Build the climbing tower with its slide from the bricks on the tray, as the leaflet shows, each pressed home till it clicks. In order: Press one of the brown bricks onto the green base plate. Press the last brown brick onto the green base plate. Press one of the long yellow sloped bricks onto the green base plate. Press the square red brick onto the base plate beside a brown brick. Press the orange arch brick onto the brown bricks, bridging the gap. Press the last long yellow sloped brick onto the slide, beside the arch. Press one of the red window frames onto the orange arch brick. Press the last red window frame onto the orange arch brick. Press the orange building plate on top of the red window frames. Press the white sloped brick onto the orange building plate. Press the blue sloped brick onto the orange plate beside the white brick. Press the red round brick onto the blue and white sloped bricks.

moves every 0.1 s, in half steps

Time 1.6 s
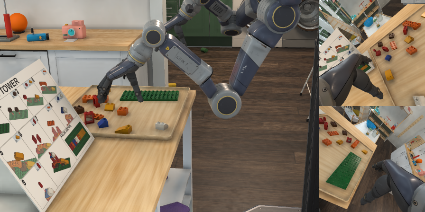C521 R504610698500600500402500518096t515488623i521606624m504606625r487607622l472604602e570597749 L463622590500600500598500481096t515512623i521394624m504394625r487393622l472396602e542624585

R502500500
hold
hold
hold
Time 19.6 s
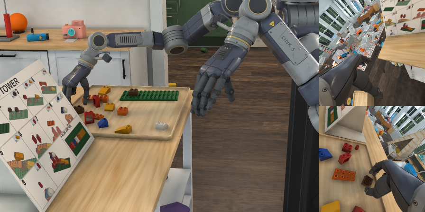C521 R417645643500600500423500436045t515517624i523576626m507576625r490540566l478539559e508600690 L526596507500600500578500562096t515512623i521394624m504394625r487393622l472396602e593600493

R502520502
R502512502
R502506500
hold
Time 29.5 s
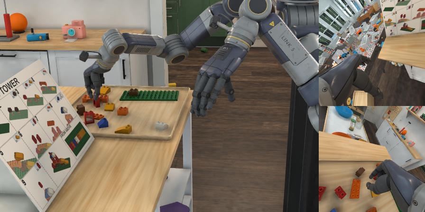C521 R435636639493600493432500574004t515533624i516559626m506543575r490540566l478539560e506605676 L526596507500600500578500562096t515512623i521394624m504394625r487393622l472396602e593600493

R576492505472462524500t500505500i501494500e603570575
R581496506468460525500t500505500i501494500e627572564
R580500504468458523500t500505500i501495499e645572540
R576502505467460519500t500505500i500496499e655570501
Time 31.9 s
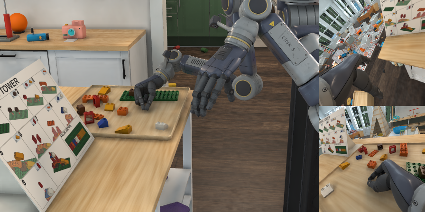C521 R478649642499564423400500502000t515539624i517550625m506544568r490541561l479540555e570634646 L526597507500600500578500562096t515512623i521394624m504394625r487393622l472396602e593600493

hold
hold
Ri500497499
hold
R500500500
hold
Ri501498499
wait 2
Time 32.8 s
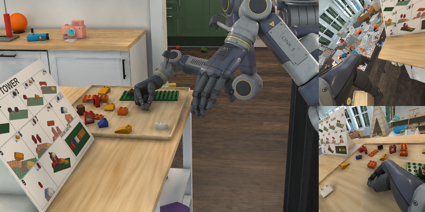C521 R477649641499564423400500502000t515538624i517549625m506544568r490541561l479540555e570634646 L526597507500600500578500562096t515512623i521394624m504394625r487393622l472396602e593600493

R502480502t500502499i500502500
R498460500502502500500t500492500i499513502m500500503r499500502l500500502
R484450499510510500500t500481500i498525502m500500505r500498503
R467446498518520498500t500479500i498528501m500500506r500498504
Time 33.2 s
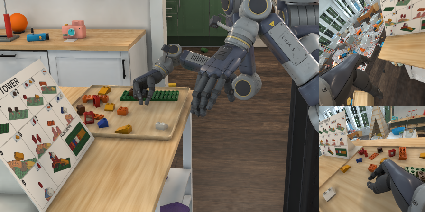C521 R476642641497567426400500505005t515531624i517559627m506543571r490541563l479540557e570634649 L526596507500600500578500562096t515512623i521394624m504394625r487393622l472396602e593600493

R450450496527530494500i498521499r500499503l500500502
R436458495535536493500i499509498
R429468494539540490500t500498500r500501501
R425474493538544488500i500499499l500499501
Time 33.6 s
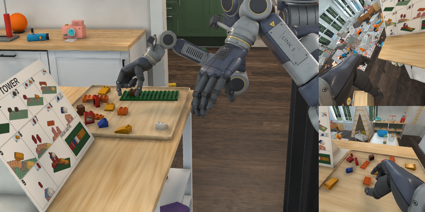C521 R462634641486584448405502530030t514516624i515578626m506543575r490540566l478540558e560634672 L526597507500600500578500562096t515512623i521394624m504394625r487393622l472396602e593600493

R421480493536546487500t500501500
R419482492536544485500
R418486490535544481500e333418499
R420488489532544477500i500499500e349412467
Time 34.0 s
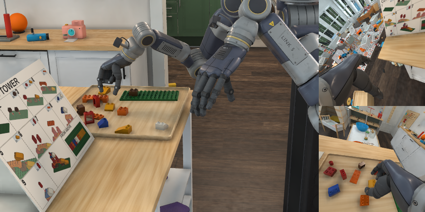C521 R444631640485596478420501560029t515517624i515577625m506543575r490540566l478539559e524619683 L526596507500600500578500562096t515512623i521394624m504394625r487393622l472396602e593600493

R425494491528542476500e374414444
R429498492524538475500
R438504496520532478500
R449510498516526480500
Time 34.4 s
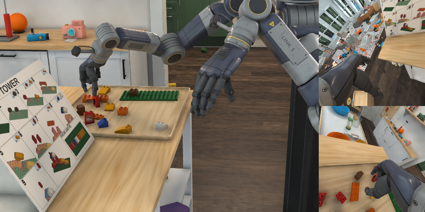C521 R429631639500600499440501580029t515517624i515577625m506543575r490540566l478539559e501601668 L526597507500600500578500562096t515512623i521394624m504394625r487393622l472396602e593600493

R455514499515524481500
R465518499511520484500
R476526501506514489500
R489526504503508495500
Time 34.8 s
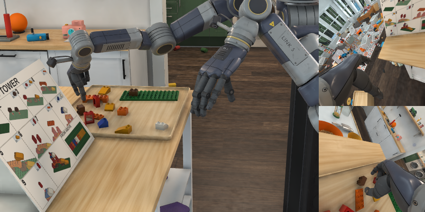C521 R421635638513599507453500588029t515517624i515577625m506543575r490540566l478539559e494589653 L526597507500600500578500562096t515512623i521394624m504394625r487393622l472396602e593600493

R497518505
R501512504
R503508504500500500500
hold
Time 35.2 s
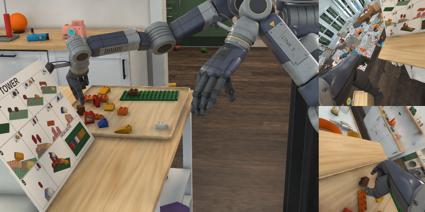C521 R420638639514599507454500589029t515517624i515577625m506543575r490540566l478539559e494588651 L526596507500600500578500562096t515512623i521394624m504394625r487393622l472396602e593600493

hold
R502508502
R503516504500498500500
R503522504
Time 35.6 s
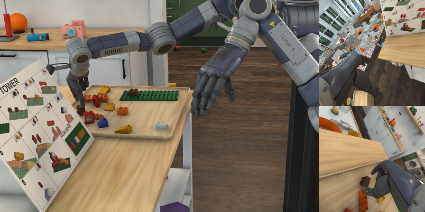C521 R420640639514599507454500589029t515517624i515577625m506543575r490540566l478539559e494589651 L526597507500600500578500562096t515512623i521394624m504394625r487393622l472396602e593600493

R500524502
R502522502
R502518502
R502512502
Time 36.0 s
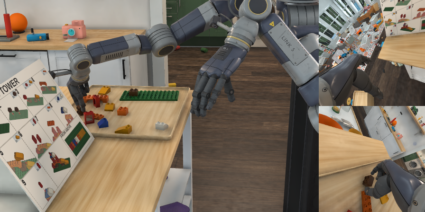C521 R420645639514599507454500589029t515517624i515577625m506543575r490540566l478539559e495590649 L526597507500600500578500562096t515512623i521394624m504394625r487393622l472396602e593600493

R502508502
hold
hold
hold
Rt501505500i500495500
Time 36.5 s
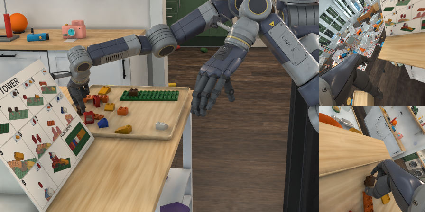C521 R420646639514599507454500589029t515517624i515577625m506543575r490540566l478539559e495590649 L526597507500600500578500562096t515512623i521394624m504394625r487393622l472396602e593600493

hold
Rt500505500i500495500
Rt500504500i500495500
Rt500504500i500495500
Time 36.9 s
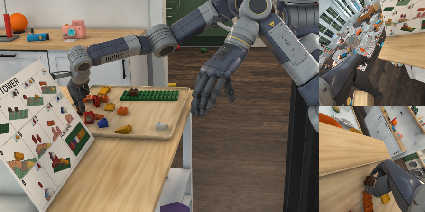C521 R420646639514599507454500589020t515522624i515571625m506543575r490540566l478539559e495590649 L526597507500600500578500562096t515512623i521394624m504394625r487393622l472396602e593600493

Rt500504500i500495500
Rt500504500i500495500
Rt500502499i500497499
Rt500507498i500493498m500500498r500500498l501500499
Rt501512497i502488497m500500497r500500497l501500497
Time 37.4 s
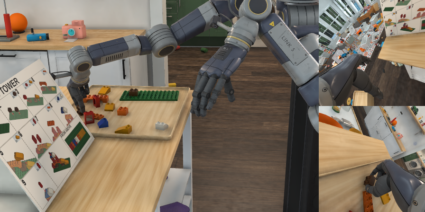C521 R420646639514599507454500589016t515525624i515567625m506544574r490540565l479539559e495590649 L526597507500600500578500562096t515512623i521394624m504394625r487393622l472396602e593600493

R502496502t501513497m500500497
R502492502i502488497m500500497r500500497l501500497
R503484504m500500497r500500497
R503478504m500500497l500500498
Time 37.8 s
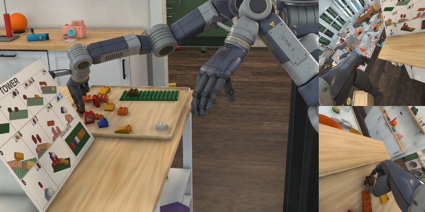C521 R420644639514599507454500589015t515525624i516567625m506544570r491540561l479539555e495590650 L526597507500600500578500562096t515512623i521394624m504394625r487393622l472396602e593600493

R503482504m500500497r500500497l500500498
R502490502
Rm500500497r500501497l500501498
hold
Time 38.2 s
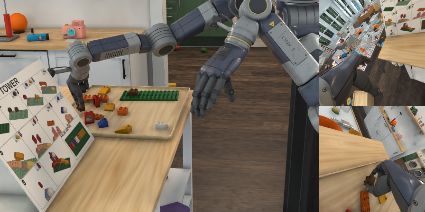C521 R420643639514599507454500589015t515525624i516567625m506544566r491540558l479540553e495590650 L526597507500600500578500562096t515512623i521394624m504394625r487393622l472396602e593600493

Rm500500497l500501498
R504492501m500501497r499501498
R509478502498498502500
R517472503495492507500
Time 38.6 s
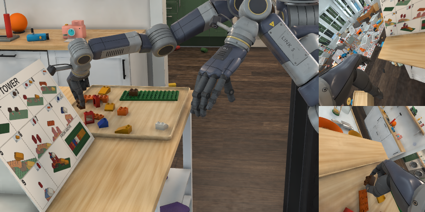C521 R421639639512599507452500588016t515525624i516567625m506545563r490541556l479541551e495591652 L526597507500600500578500562096t515512623i521394624m504394625r487393622l472396602e593600493

R531476504492484512500r500502499l500501499
R542480504491480516500e531554573
R550484504487478519500
R556488503482472520500
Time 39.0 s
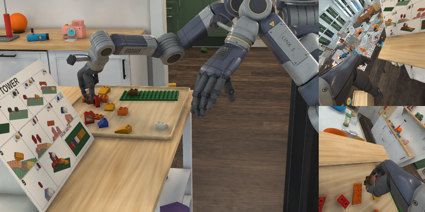C521 R430636639499600499439500579016t515525624i516567625m506545563r490543556l478542550e502602667 L526596507500600500578500562096t515512623i521394624m504394625r487393622l472396602e593600493

R562490504480468522500
R571492506476464523500
R579496507470460524500
R583498506466458525500e642576539
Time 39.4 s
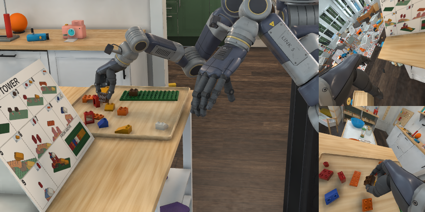C521 R445635639484596477419501559016t515525624i516567625m506545563r490543556l478542550e524619681 L526597507500600500578500562096t515512623i521394624m504394625r487393622l472396602e593600493

R583500506465458521500
R581504506465458517500
R576510505464460515500
R575514505462460512500
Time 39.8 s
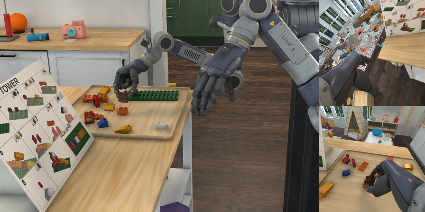C521 R462636639484584447405501531016t515525624i516567625m506545563r490543556l478542550e558633674 L526596507500600500578500562096t515512623i521394624m504394625r487393622l472396602e593600493

R573518508461460510500
R565522507465464509500
R556530505471466506500
R540532504478476502500t502512498i501488497
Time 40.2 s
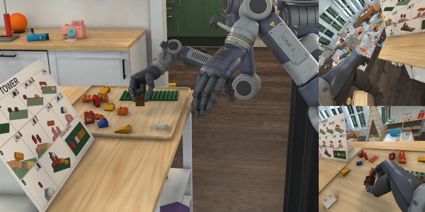C521 R475640639495567426400500506016t515525624i516567625m506545563r490543556l478542550e570634648 L526597507500600500578500562096t515512623i521394624m504394625r487393622l472396602e592600493

R524532505488486500500
R513528502
R504522501
R502516502
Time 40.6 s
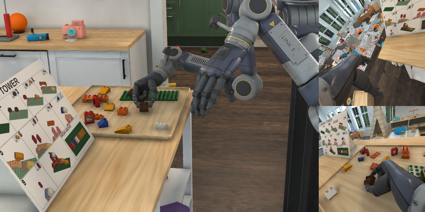C521 R477646639499564423400500502016t516525624i515567625m506545563r490543556l478542550e570633645 L526597507500600500578500562096t515512623i521394624m504394625r487393622l472396602e593600493

R503510504
R501508506
R502506508
R502506510
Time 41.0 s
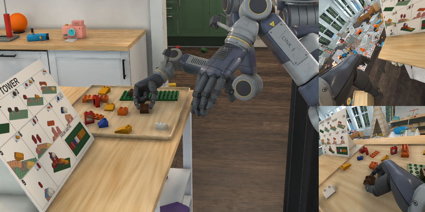C521 R477647640499564424400500502016t516525624i515567625m506545563r490543556l478542550e570633644 L526596507500600500578500562096t515512623i521394624m504394625r487393622l472396602e593600493

R502506508
R502506508
R502506508
R501504504
